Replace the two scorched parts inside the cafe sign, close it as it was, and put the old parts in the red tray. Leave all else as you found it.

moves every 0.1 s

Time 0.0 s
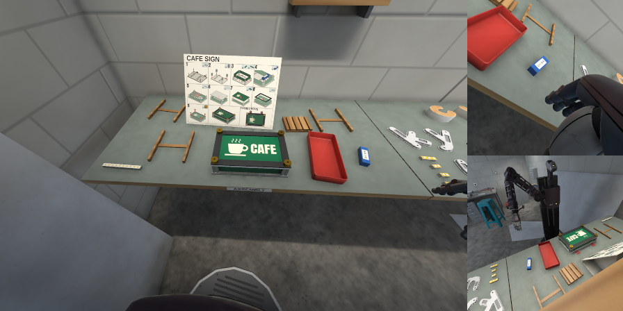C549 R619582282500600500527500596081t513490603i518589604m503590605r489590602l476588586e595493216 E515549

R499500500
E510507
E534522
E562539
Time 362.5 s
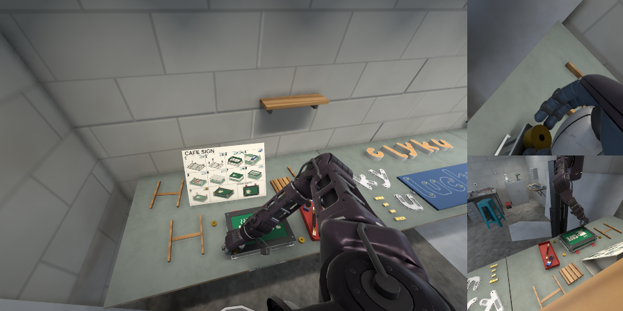C542 R503675305500600500402500482028t512519604i520559606m506559605r492534552l482533547e563577317 E472542

R499499500500441500500l501500501e467494513
R498499500500441500500r500501502l501500503e472506506
R499500500500440499500e475514501
R500501499501440498500t500502500
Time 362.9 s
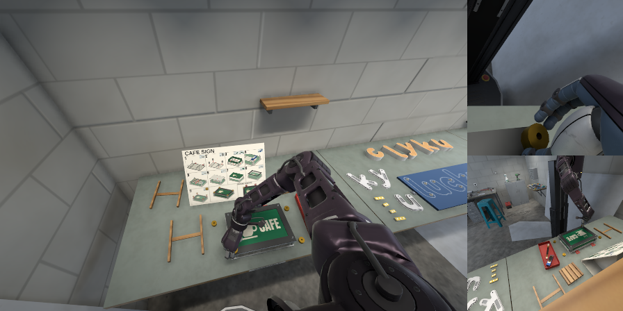C542 R504675305499600500459500409028t513519604i519559606m506559605r492534555l482533550e552578320 E472542

R500500499501440499500e462511502
R498499500500441499500
R499500499500440499500e462508498
R499500499500440500500i500493500m500495500
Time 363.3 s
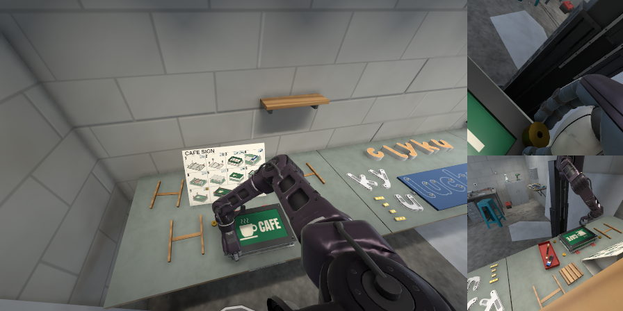C542 R504675305500600500542500409027t513520605i519559606m506559605r492534555l482533550e536582321 E472542

R499500499500440500500
R498499499501443500500i500493500m500495500
R498499499501459499500i500498499m500495500
R498500500501481499500m500495500
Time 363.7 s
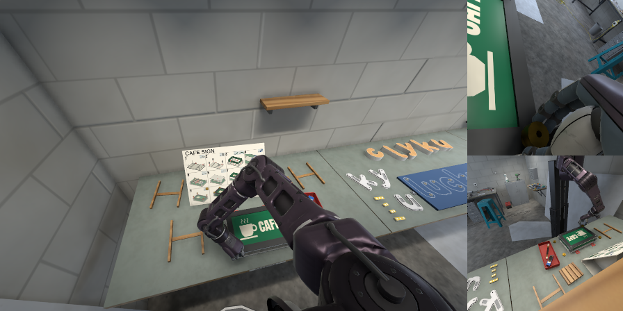C542 R504675305500600500589500455022t513520605i520555606m506553606r492534555l482533550e523581320 E472542

R498500500500514500500t500504499i500494498m500499499
R498500500500542500500t500508498i499492498m500497498r500500499l500500499
R498500500500556500500t501512497i499490498m499495497r500500497l500500498
R498500500500560500500t501510498
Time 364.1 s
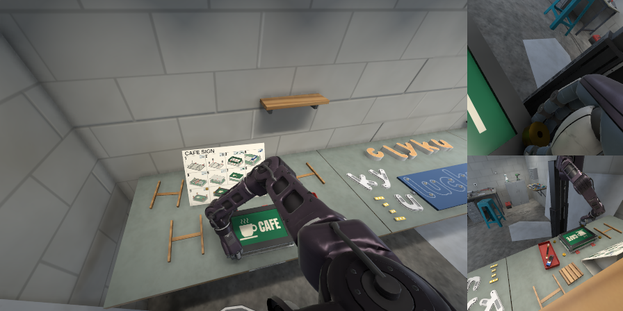C542 R504675305500600500548500412019t512522604i521554606m505553605r492534553l482533549e531583320 E472542

R498500499501559500500t502510498l501500498
R499500499501559500500t502511498r500500498l501500498
R499500499500559501500i498491497m500495498r500500498e546497495
R499500499500559501500t502510498i498492498m500496499r500500498l500500498
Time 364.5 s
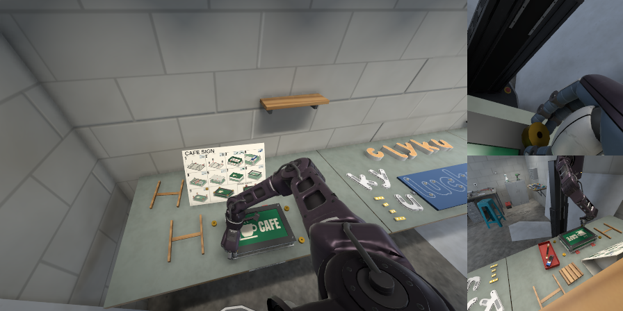C542 R504676305500600500464500407019t512521604i521553606m505552605r492534551l483533547e550583319 E472542

R500500499500559500500t503512497i498492497r500500498l500500498
R500500499500558500500r500500498
R499500498500557500500m500496498r499500498l500500498
R498500497500555501500r499501498
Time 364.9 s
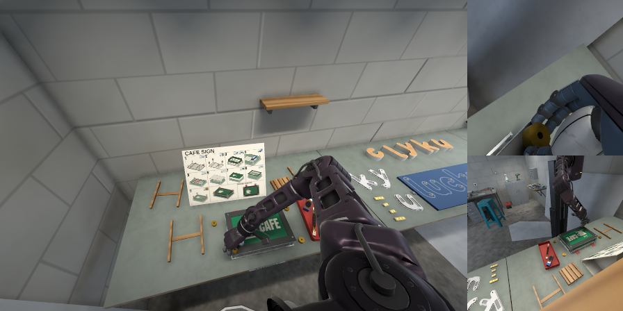C542 R503676305500600500406500466019t512521604i520552605m505552605r492534549l482533544e563579317 E472542

R498499497500553502500e488485510
R498499498500553501500e504505497
R499500498500555499500e522524483
R499500497500557499500t504514497i499494499m500498500r500501499l500501499e528537472
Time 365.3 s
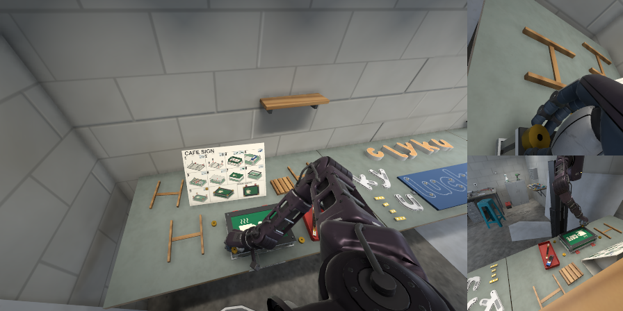C542 R503675305499600500406499534019t511520604i520551605m505551604r491534548l482533544e564579316 E472542

R500500497500558499500
R500500497500556499500t504510498i499495499m500498500
R498501496500540499500t501502500i499497499m500498499l500500501
R498501496500521500500t499497500i499499499m500500499r500499501
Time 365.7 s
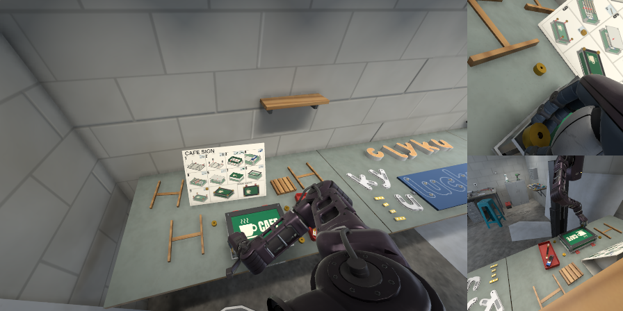C542 R504675305500600500458500591020t511521604i521553606m505554605r492535547l482534543e566593308 E472542

R498500497500508500500t500495500i500502499m500502499
Rt500495500i500502499m500502499l500499500
Rt500497500
Rt499500500
R498500498t500501500
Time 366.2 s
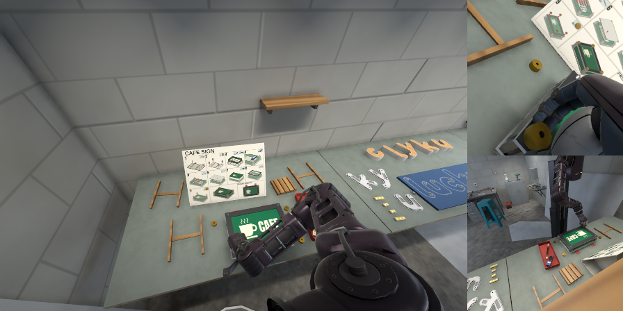C542 R504675305500600500462500592027t511517604i521556605m505556605r492534548l481533544e565595307 E472542

hold
hold
R498500498
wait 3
R499500499500476500500m500498500
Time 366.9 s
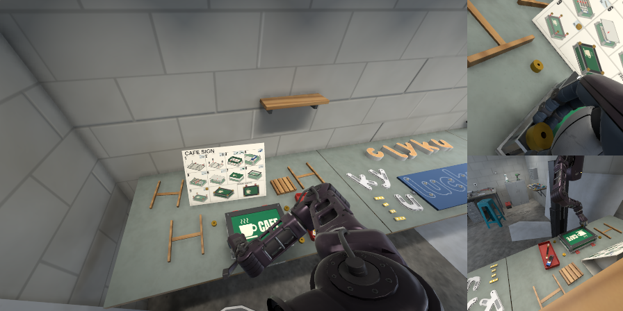C542 R503676305500600500458500591027t511517604i521556605m505557605r492534548l481533544e565595307 E472542

R499500499500452500500e515472511
R500499499500442500500m500497499
R501499499500441500500
R500499499500440500500
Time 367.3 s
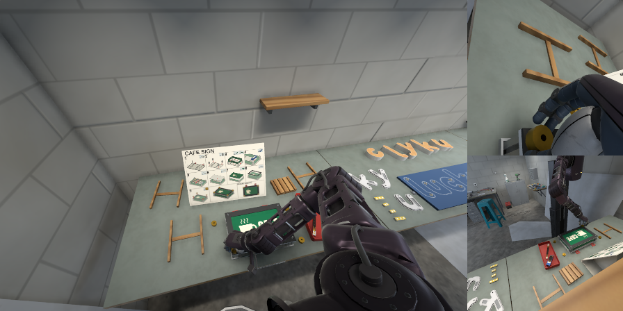C542 R503676304500600500405500530026t511517604i520555605m505555604r492534548l481533544e569584312 E472542

R500499499499440500500
R499499500499441500500
R499499500500441500500m500501500
R499499500500441500500i500503500m500503501l501500501e466495512
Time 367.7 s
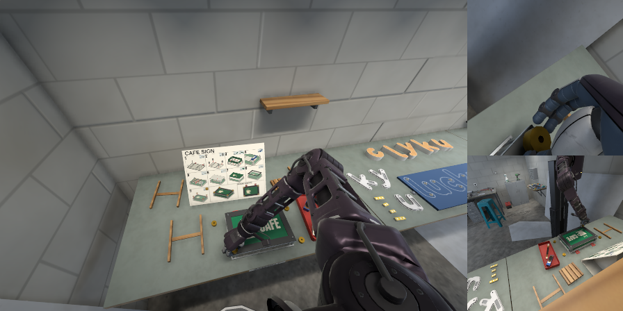C542 R503675304499600500415499447026t511517605i520556605m505555604r492534548l481533544e558576320 E472542

R499499500500441500500t500501500e472506505
R500500500500440499500e476516500
R501501499500441499500e472517499
R500501500501441499500
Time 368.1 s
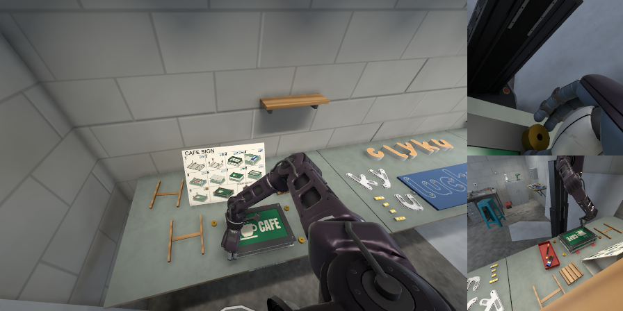C542 R504675304499600500485499401028t511517605i521558605m505557605r492534548l482533544e547580321 E472542

R499500500501441499500e461508500
R498499499500441499500t501501500m500501500r500500502l500500501
R498499498500441500500t501507500i499496500m500496500r500500507l500500506
R499500499500441500500
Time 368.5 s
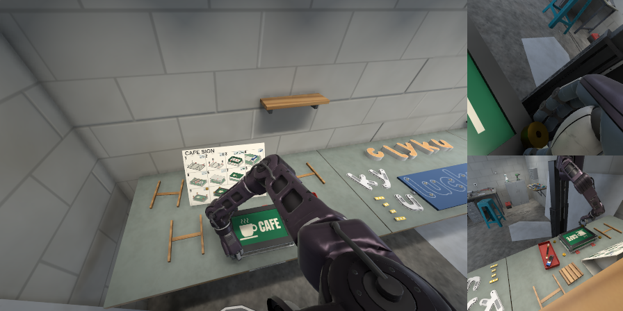C542 R504675304500600499556500417026t512519605i520558605m505557605r492534551l482533546e531582321 E472542

R499500499501444500500i500496500r500500505
R498500499501460500500t501500500i500501500m500496500
R498499499500483500500t500505499i500498500m500499500
R499500499500516500500t500509498i499494499m500497499r500500498l500500498
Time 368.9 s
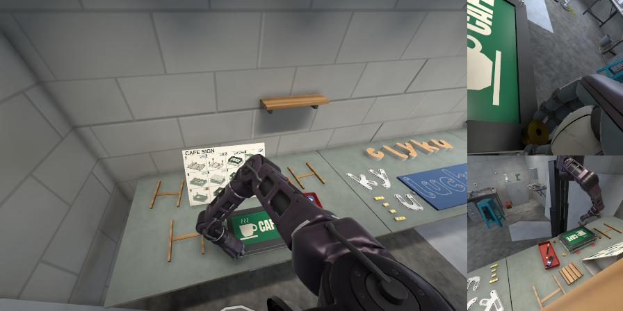C542 R504675305500600500591500459021t513522605i520557606m505554606r492534555l482533550e521580320 E472542

R499500499500544500500t501513496i499493498m500495497l501500498
R500500499500557500500r500500497
R500500499500559500500t503511497i499493498m500495498l501500498e538502502
R500500498500560500500t504512497r500500498
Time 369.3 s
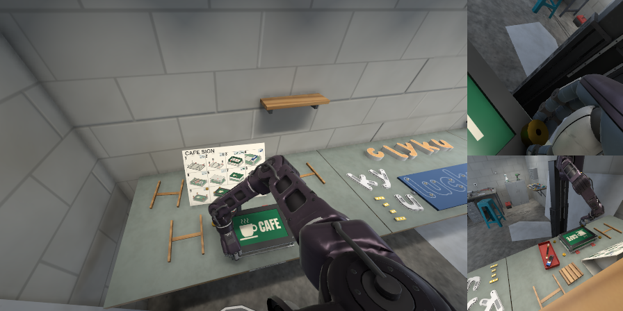C542 R504675304500600500534500406018t510524604i520556605m505552604r492534552l483533548e534582320 E472542

R500500498500560500500t505512497r500500498l500500498
R501499498500561500500r500500498l500500498
R501499497500561500500r500500498
R501500497500561500500
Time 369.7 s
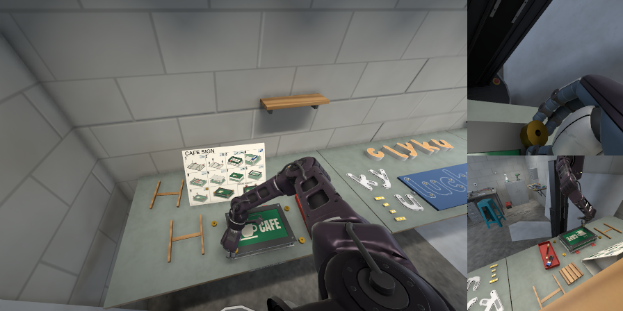C542 R503675305500600501449501414017t510523604i520555605m505551604r492534550l482533546e553582318 E472542

R501500496500560500500t506513497m500498500r500500498l500501498
R500500495499560501500
R498499494499560501500e500482507
R498498494499561502500t508514496r500501499l500501499e493488507
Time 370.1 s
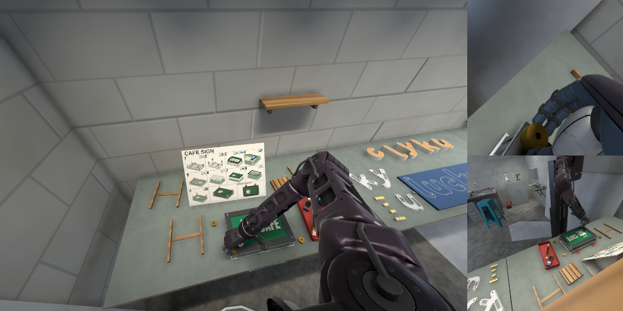C542 R502675305499600500401499484018t509521605i520553605m505551605r492534549l482534544e561577318 E472542

R499500496500561500500i499498499l500501499e509508494
R499500495500560500500t510516496e526529478
R500500495500560499500r499501499e523537473
R499500495499560499500i500498500e506537478
